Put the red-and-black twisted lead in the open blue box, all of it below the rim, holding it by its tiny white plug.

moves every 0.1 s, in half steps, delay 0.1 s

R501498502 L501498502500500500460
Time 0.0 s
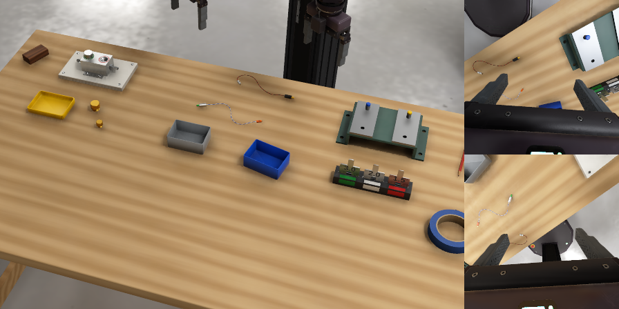C546 R475772641500600500436500577110e490749724 L563777610500600500564500423110e596749689

L494500507500506500460
L485506511500516500460
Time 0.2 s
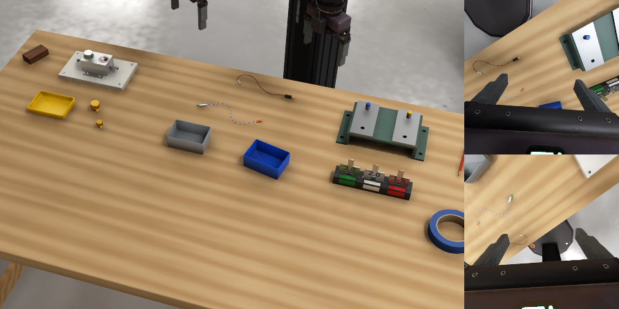C546 R475772641500600500436500577110e490749724 L563777610500600500564500423110e596749688

R500500504 L473510519500528500500
L463514525498538501460
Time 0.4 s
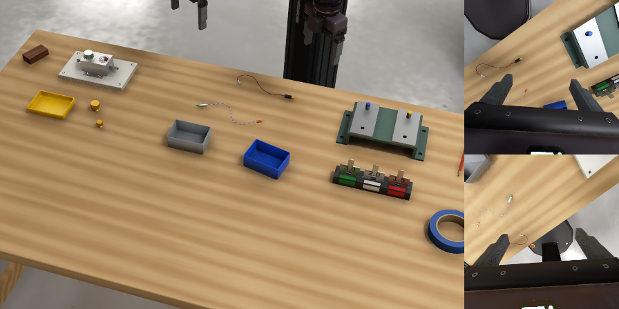C546 R475772641500600500436500577110e490749724 L560778612500600501554500416080e596749689

L450518531498550501460
L440524538500560500460
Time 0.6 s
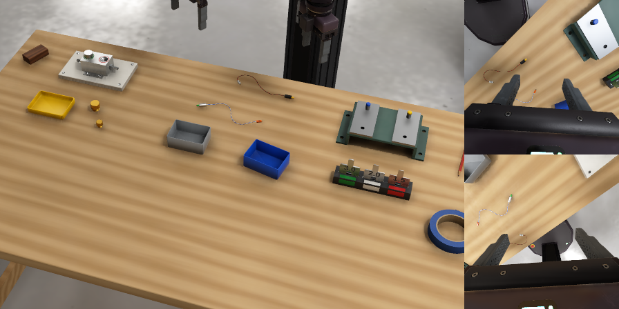C546 R475772641500600500436500577110e490749724 L556780614500600500543500410070e597748690

L436526539500566500460
L435526540500568500460
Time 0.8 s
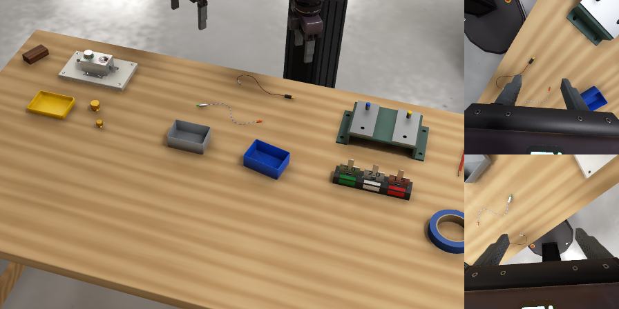C546 R475772641500600500436500577110e490749724 L547784619501600500513500401050e599748690

L435526540501568502474
L434526538501570502500
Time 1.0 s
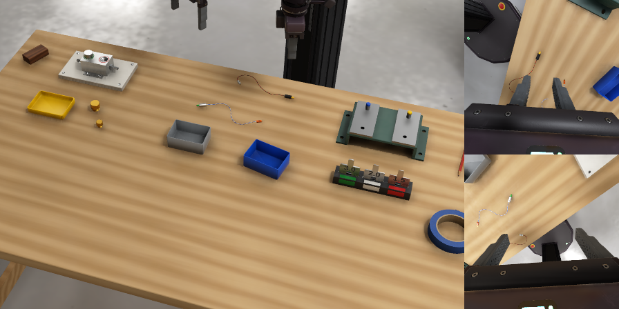C546 R475772641500600500436500577110e490749724 L542786622501600500493500400030e599748689

L432526539499568503500
L433526541499568503500
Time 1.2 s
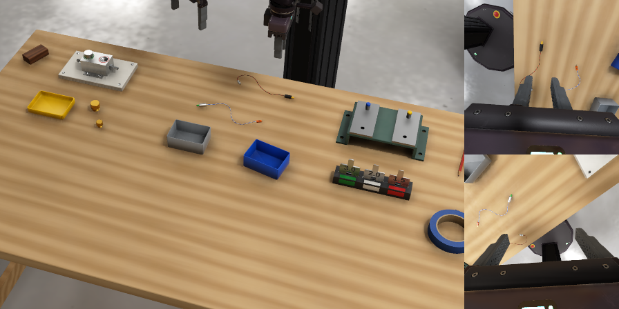C546 R475772641500600500436500577110e490749724 L534789626501600500466500406029e599748688

L436528539500566500500
L437534537500560500500
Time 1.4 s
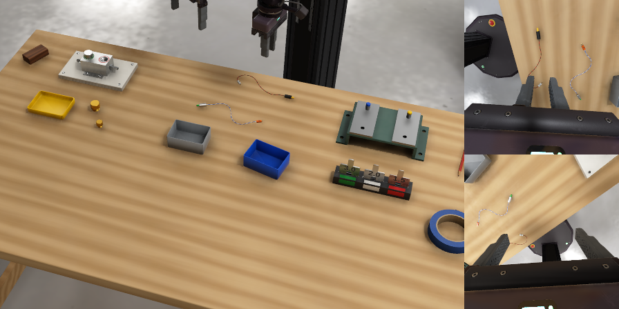C546 R475772641500600500436500577110e490749724 L527792630500600500443500418024e599749685

L443546534501554502500
L448556532501548502500
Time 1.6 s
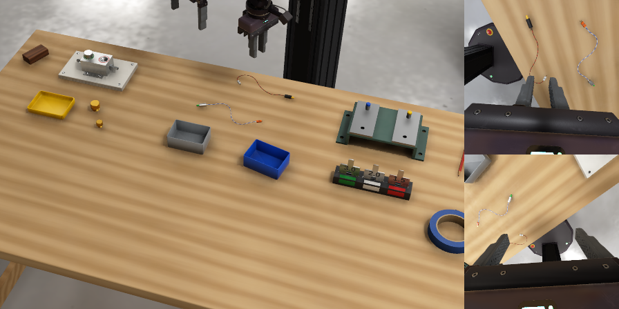C546 R475772641500600500436500577110e490749724 L520797634500600500426500433024e597751681

L457558526498538501500
L468556521498526501500
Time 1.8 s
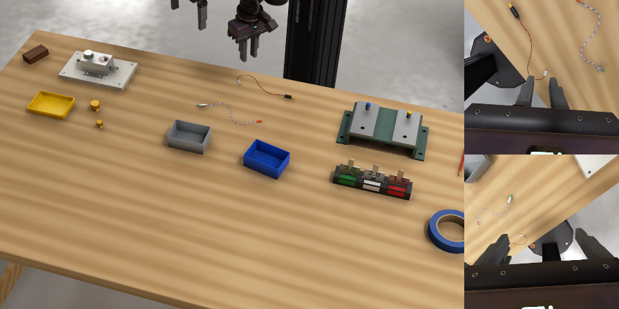C546 R475772641500600500436500577110e490749724 L513805637501600499414500449024e595752677

L477548517501516502500
L485538511501512502500
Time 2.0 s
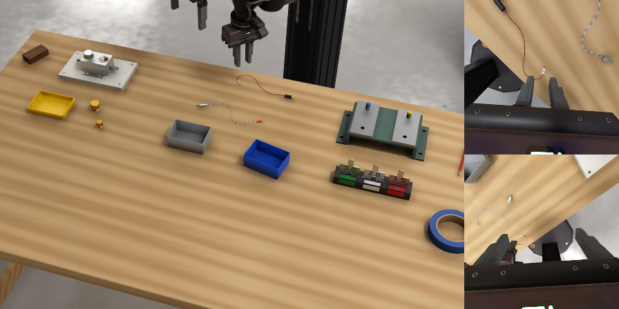C546 R475772641500600500436500577110e490749724 L511810639500600499411500454024e594753675

L492522506
L497508503
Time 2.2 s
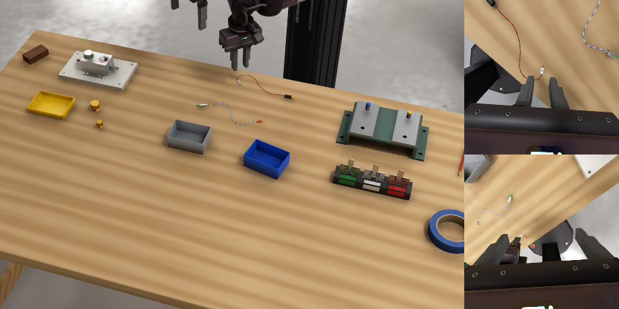C546 R475772641500600500436500577110e490749724 L510814640500600500409500458024e593753674

hold
hold
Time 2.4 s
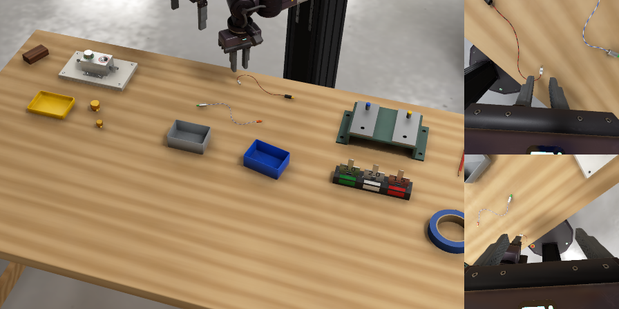C546 R475772641500600500436500577110e490749724 L509814640500600500409500458024e593753673

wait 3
L500496504
hold
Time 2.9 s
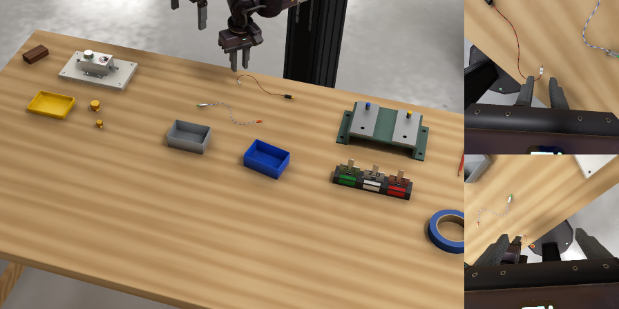C546 R475772641500600500436500577110e490749724 L510814640500600500410500457024e593753673

hold
L501502502
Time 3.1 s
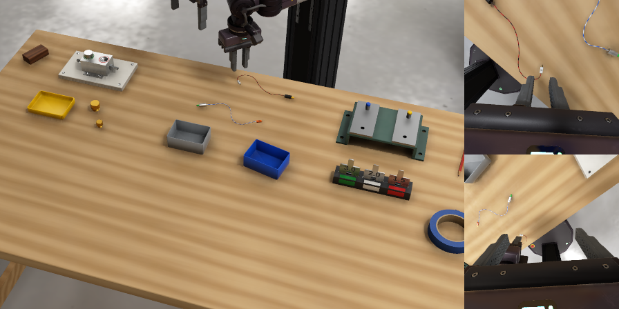C546 R475772641500600500436500577110e490749724 L509814640500600500410500457024e593753673

L501516502500502500500
L499530503500506500500
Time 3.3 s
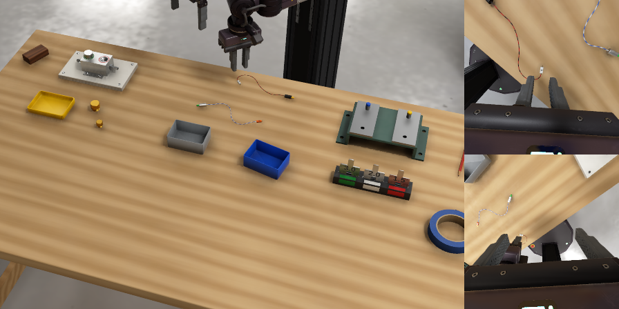C546 R475772641500600500436500577110e490749724 L509814640500600500410500457024e593753673

L499540503500506500500
L502544504500504500500
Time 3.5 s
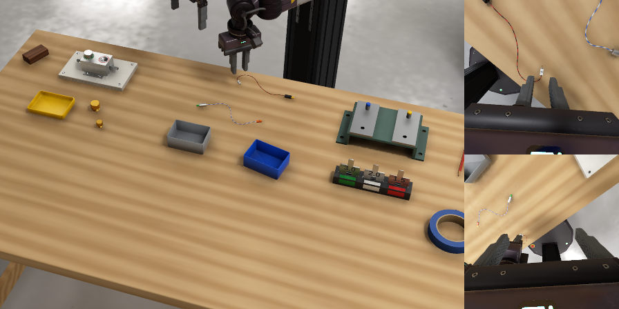C546 R475772641500600500436500577110e490749724 L509818640500600500409500459024e593753673

L502538504
L501528502
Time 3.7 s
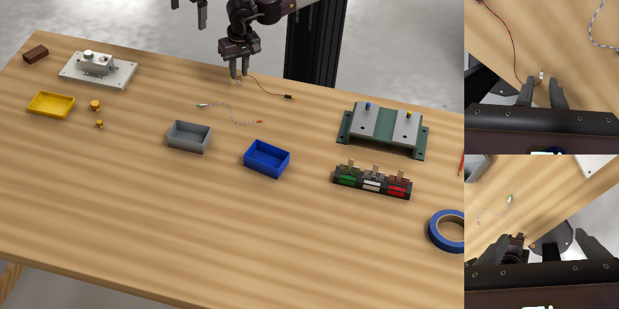C546 R475772641500600500436500577110e490749724 L509823640500600500408500461024e593754671

L501518502
L501512502
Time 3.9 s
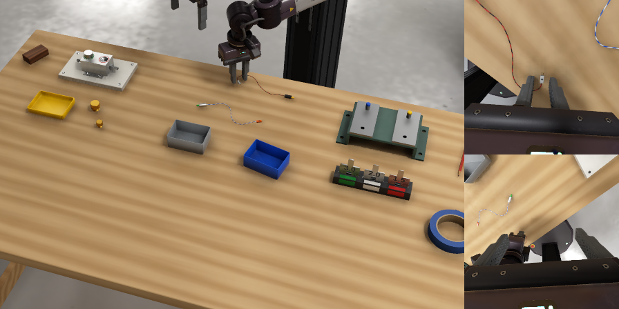C546 R475772641500600500436500577110e490749724 L509827640500600500408500461024e593754670

hold
hold
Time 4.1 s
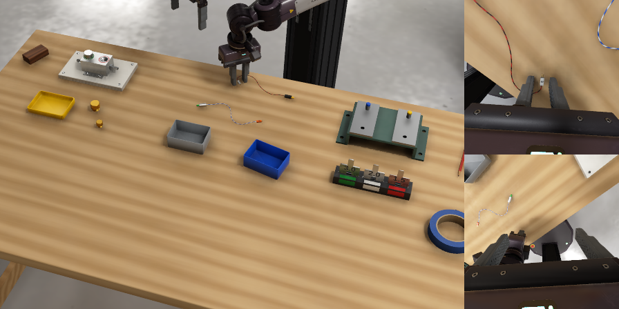C546 R475772641500600500436500577110e490749724 L509828640500600500408500461024e593754670

L499500503500502500500
hold
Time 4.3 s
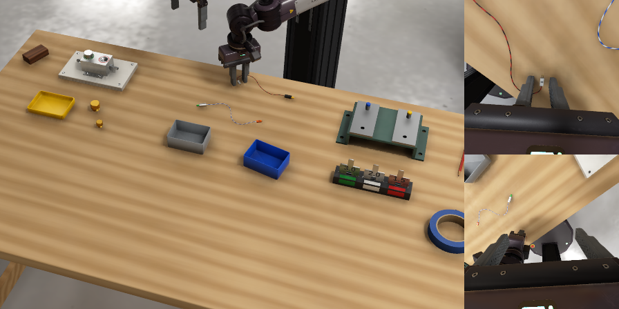C546 R475772642500600500436500577110e490749724 L509828640500600500408500461025e592754670

L499500503500500500475
hold
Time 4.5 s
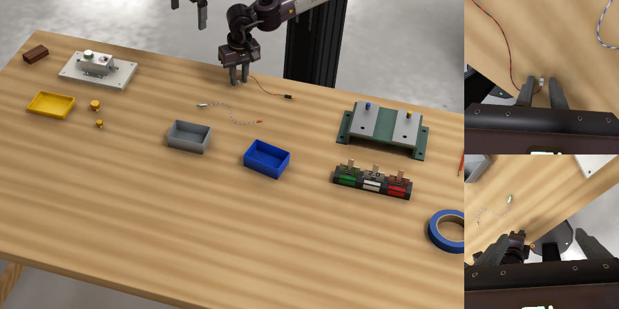C546 R475772641500600500436500577110e490749724 L509828640500600500408500462024e592754670

hold
L501500502
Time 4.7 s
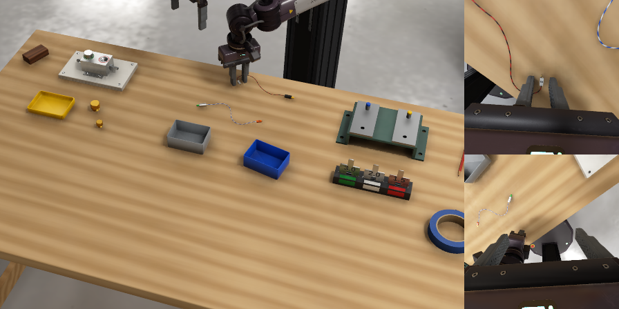C546 R475772641500600500436500577110e490749724 L509828640500600500408500461022e592754670

hold
hold
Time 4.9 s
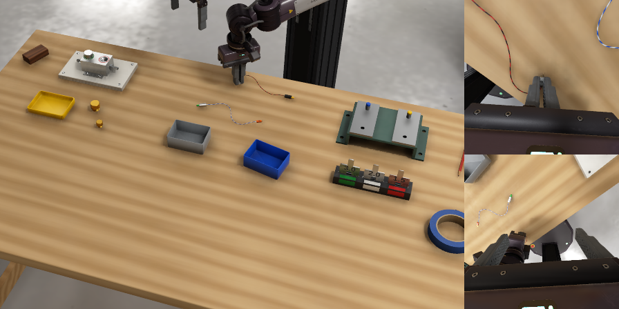C546 R475772641500600500436500577110e490749724 L509828640500600500408500461005e592754670

hold
R501498502
Le498500510
hold
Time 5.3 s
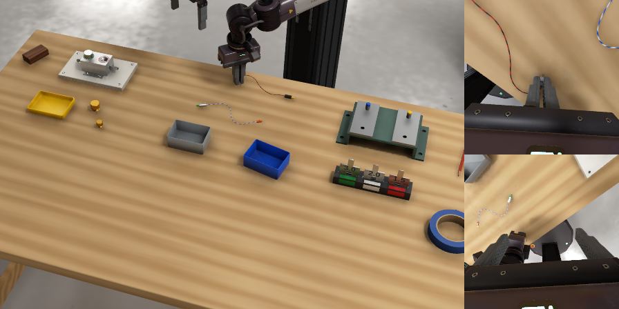C546 R475772641500600500436500577110e490749724 L509828640500600500408500461005e592754670

L503492501
L505482498
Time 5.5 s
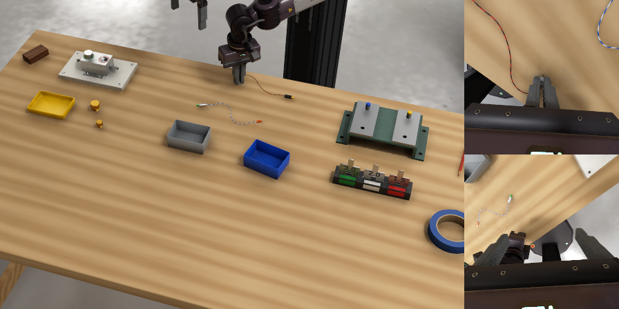C546 R475772641500600500436500577110e490749724 L509827640500600500408500461005e592754671

L510468493
L514456492
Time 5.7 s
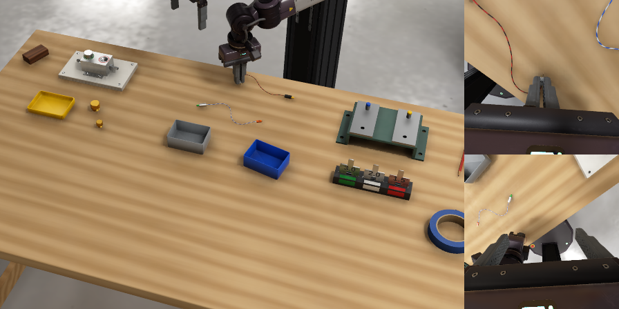C546 R475772641500600500436500577110e490749724 L510826640500600500408500461005e593754672

L519446489498500501500
L525438482
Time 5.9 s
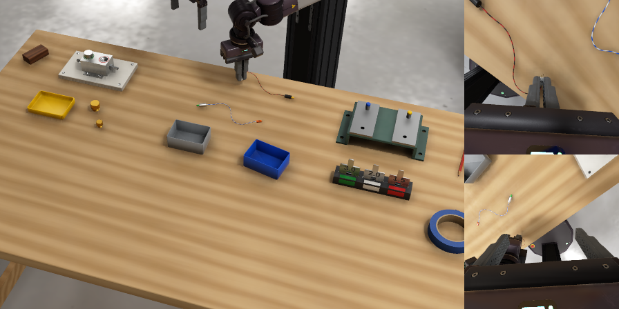C546 R475772641500600500436500577110e490749724 L511821639500600500408500461005e594753673

L533430476496500502500
L540424471495500502500
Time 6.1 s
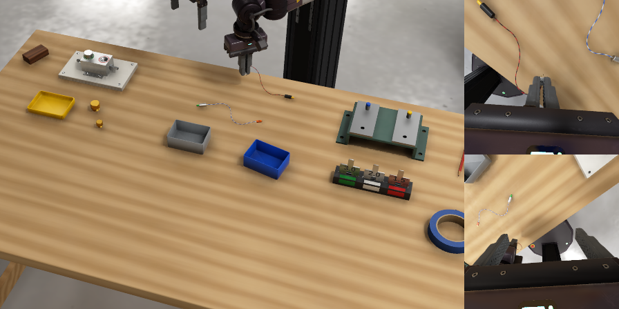C546 R475772641500600500436500577110e490749724 L515812636499600499408499461005e597752677

L546422466495500502500e516488530
L550424465495498504500e511488535
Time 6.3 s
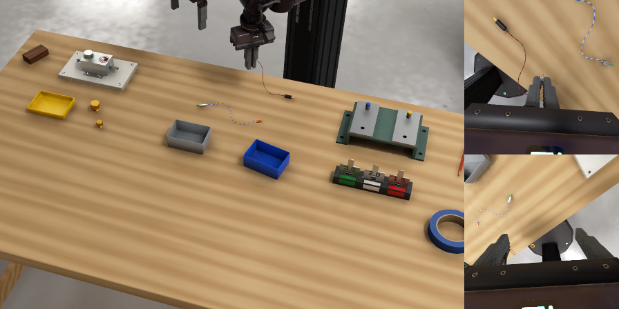C546 R475772641500600500436500577110e490749724 L518806633498600497408497462005e598751679

L553428461492498506500e506488539
L556432458489500505500
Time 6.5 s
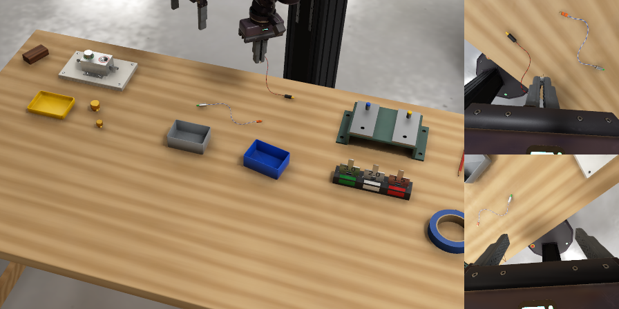C546 R475772641500600500436500577110e490749724 L524797629496600496408495461005e599749684

L550434454487500506500
L541434449485500507500
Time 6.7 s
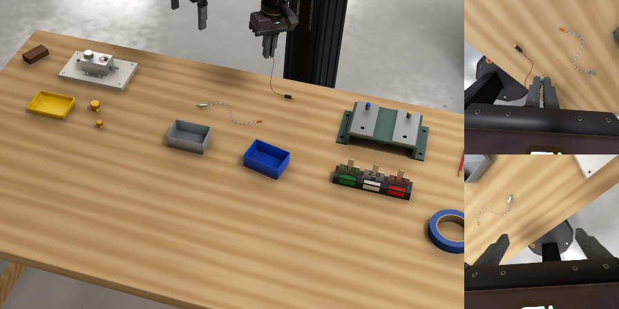C546 R475772641500600500436500577110e490749724 L532788623493599491408490461005e598747692

L529438441485500507500
L517442435484500509500e465514491
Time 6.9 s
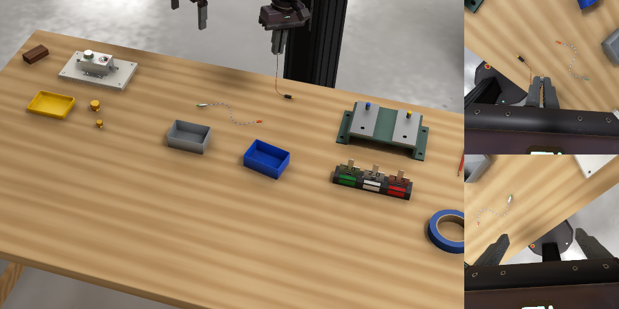C546 R475772641500600500436500577110e490749724 L535783618491599487409487462005e597747693

L505444432484498509500e468520468
L495446425484498507500e459524453
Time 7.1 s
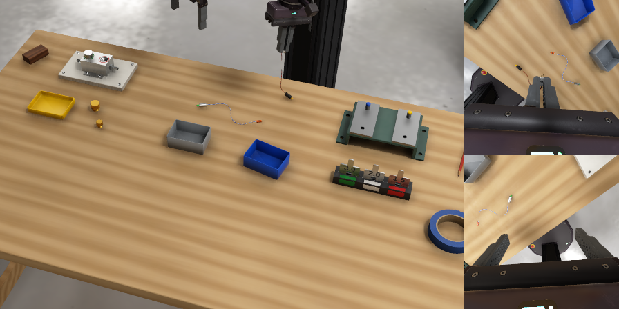C546 R475772641500600500436500577110e490749724 L537776611488597482409481463005e592749693

L484454420485500507500e452526436
L474458417487500506500e452526421
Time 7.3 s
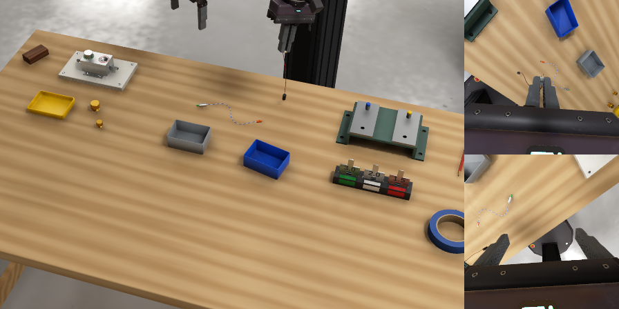C546 R475772641500600500436500577110e490749724 L536770602485596476410476463005e587751689

L469462415492498501500e450522406
L468470414e449512400
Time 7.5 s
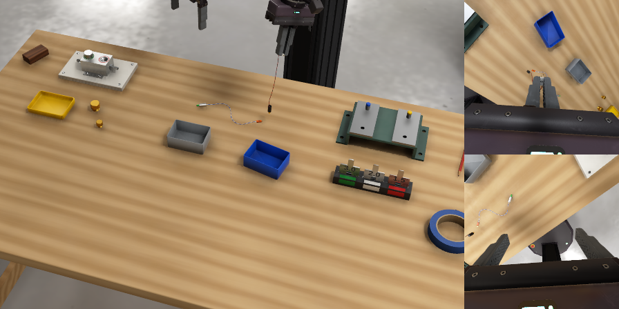C546 R475772641500600500436500577110e490749724 L534766593483594471410473465005e581754680

L468476414499498498500e449504400
L469482415503498497500e449496400
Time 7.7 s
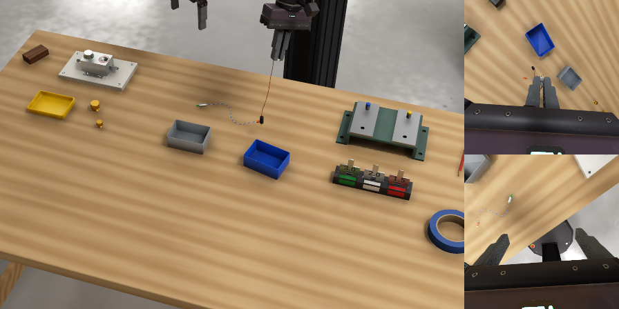C546 R475772641500600500436500577110e490749724 L530763583483594470411473464005e575756669

L470488423505500496500e457488409
L474492433505500496500
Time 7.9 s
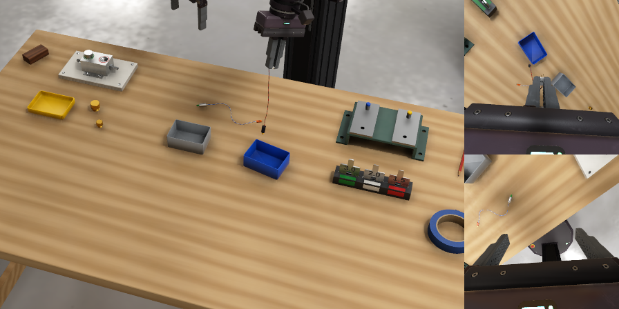C546 R475772641500600500436500577110e490749724 L526761571485595472410475463005e568755653

L479496444505500498500
L482500455505500498500
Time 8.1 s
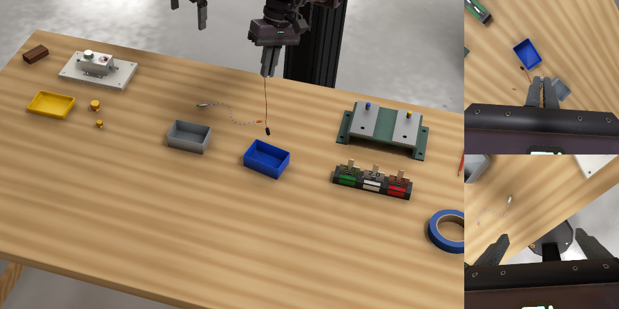C546 R475772641500600500436500577110e490749724 L524760565487596474410477463005e566753649

L486500469505500496500
L490500478503500497500
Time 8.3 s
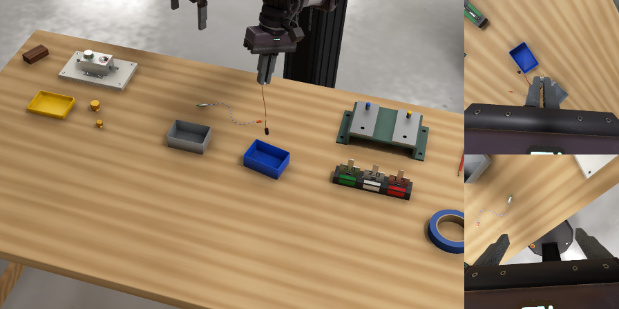C546 R475772641500600500436500577110e490749724 L522761559487596477410479462005e563751644

L495500489
hold
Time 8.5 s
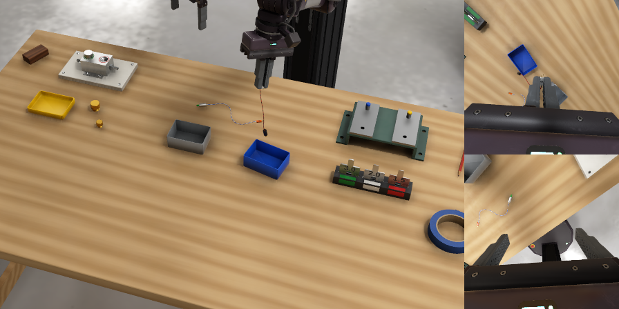C546 R475772641500600500436500577110e490749724 L520761556489597478409481462005e562750640

hold
hold
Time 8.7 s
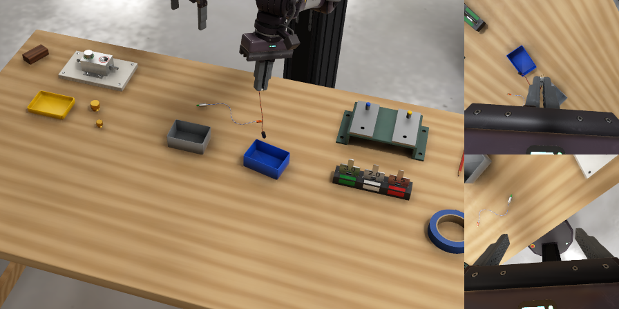C546 R475772641500600500436500577110e490749724 L520761555489597478409481462005e561750640

hold
hold
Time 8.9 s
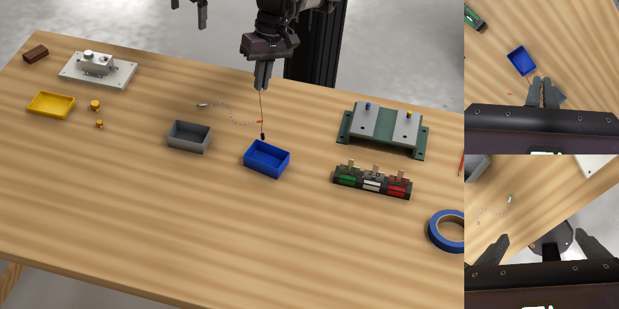C546 R475772641500600500436500577110e490749724 L520761556489597478409481462005e561750640

hold
hold
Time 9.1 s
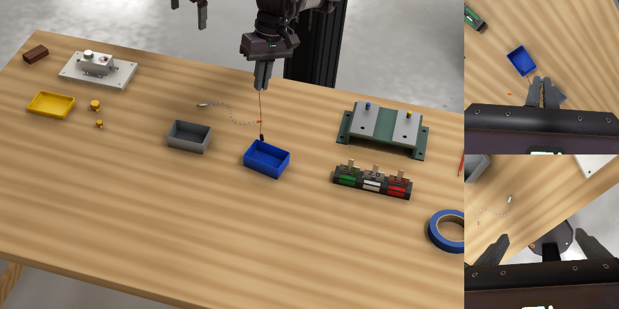C546 R475772641500600500436500577110e490749724 L520761556489597478409481462005e561750640

hold
hold
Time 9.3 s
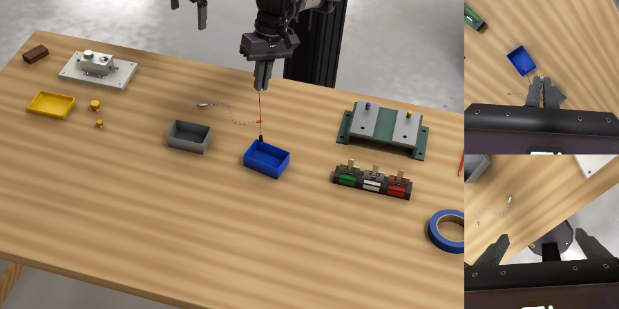C546 R475772641500600500436500577110e490749724 L520761556489597478409481462005e561750640

hold
hold
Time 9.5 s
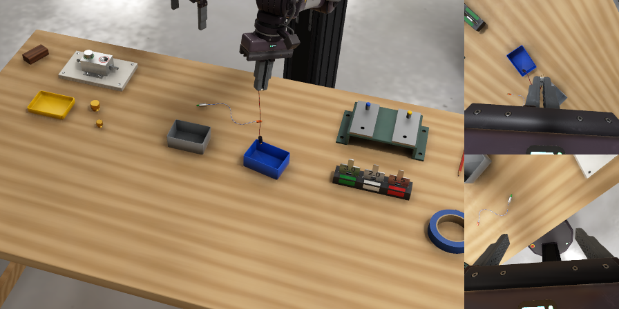C546 R475772641500600500436500577110e490749724 L520761556489597478409481462005e561750640

hold
hold
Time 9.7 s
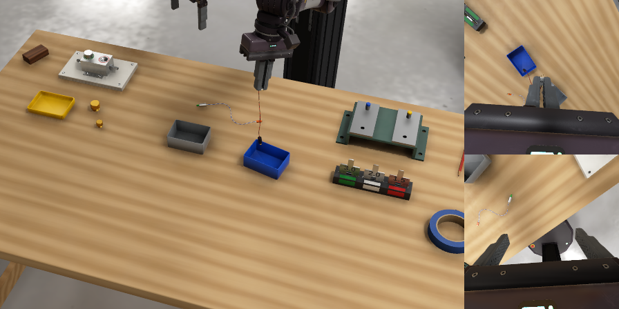C546 R475772641500600500436500577110e490749724 L520761556489597478409481462005e561750640

hold
hold
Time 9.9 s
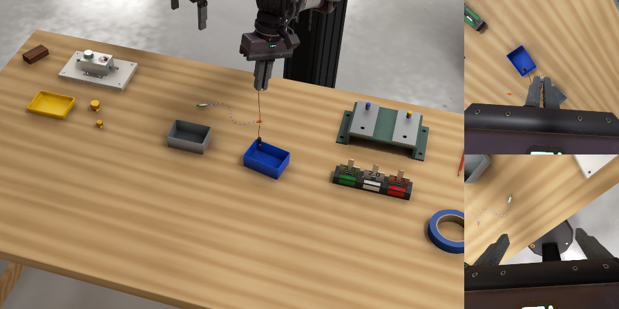C546 R475772641500600500436500577110e490749724 L520761556489597478409481462005e561750640

hold
hold
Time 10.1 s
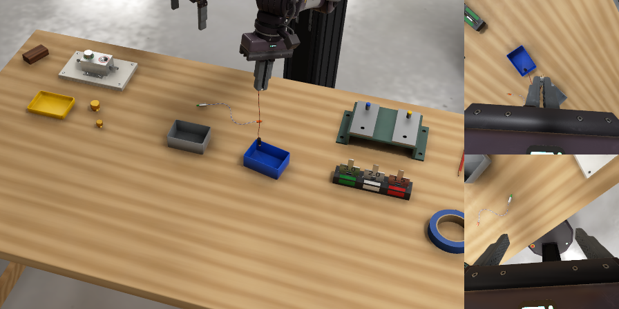C546 R475772641500600500436500577110e490749724 L520761556489597478409481462005e561750640

hold
hold
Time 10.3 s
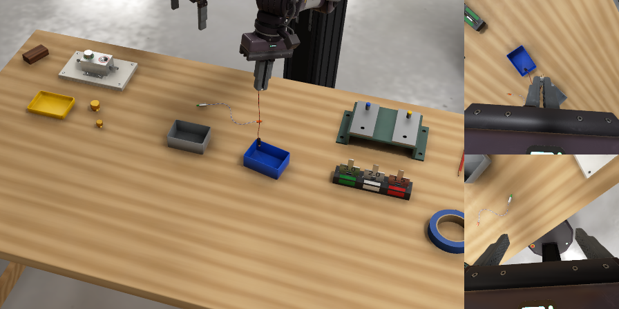C546 R475772641500600500436500577110e490749724 L520761556489597478409481462005e561750640

hold
hold
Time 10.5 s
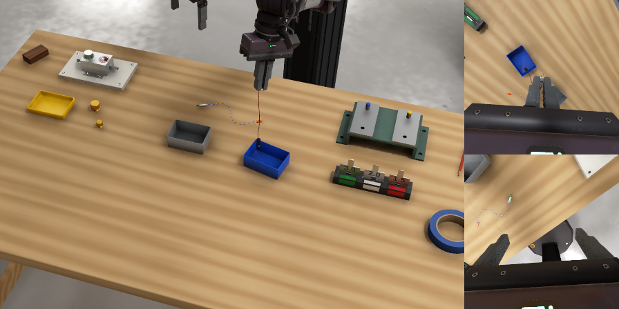C546 R475772641500600500436500577110e490749724 L520761556489597478409481462005e561750640

hold
hold
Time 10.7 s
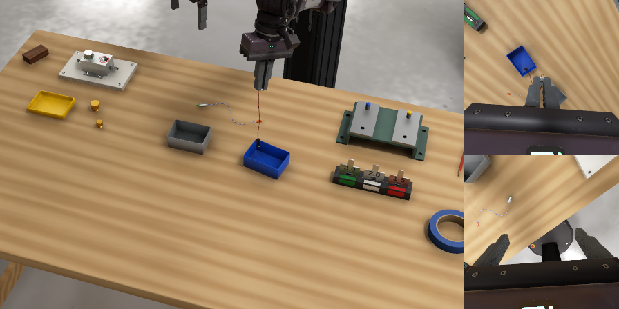C546 R475772641500600500436500577110e490749724 L520761556489597478409481462005e561750640

hold
L496508502504498498500
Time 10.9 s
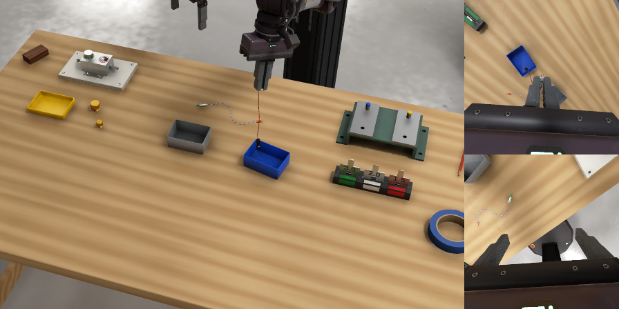C546 R475772641500600500436500577110e490749724 L520761556489597478409481462005e561750640

L492518501507498497500
L488528499511502495500
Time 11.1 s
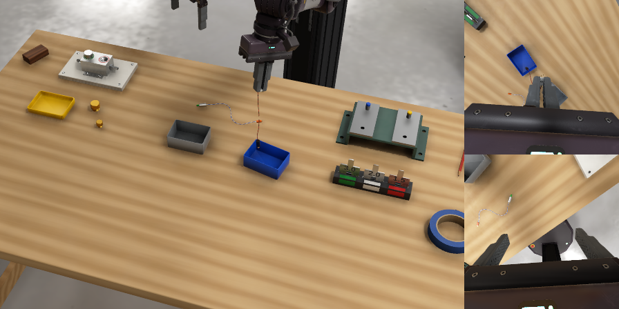C546 R475772641500600500436500577110e490749724 L519763555490598481410483461005e561749639

L486538498515504493500
L490542493516506491500
